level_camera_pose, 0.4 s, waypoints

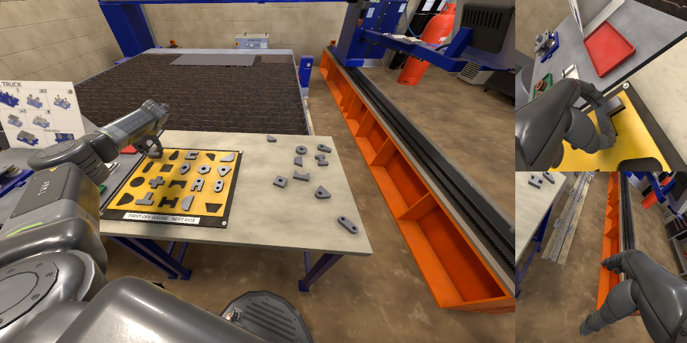R 487 328 86, 0 100 0, 34 0 94, 96, tips 15 -12 123, 21 106 124, 4 106 125, -13 107 122, -28 104 102. L -469 493 585, 0 100 0, 100 0 -8, 49, tips 16 -14 124, 24 -78 125, 6 -78 125, -10 -42 56, -22 -42 51. Base. Head 20 45. Camera 1390, -1 73 68, 100 1 0
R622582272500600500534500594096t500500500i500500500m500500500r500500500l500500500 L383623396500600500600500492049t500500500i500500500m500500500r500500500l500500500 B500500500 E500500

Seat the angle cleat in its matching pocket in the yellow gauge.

L383623396500600500600500492034t501483497i499508499m500509497
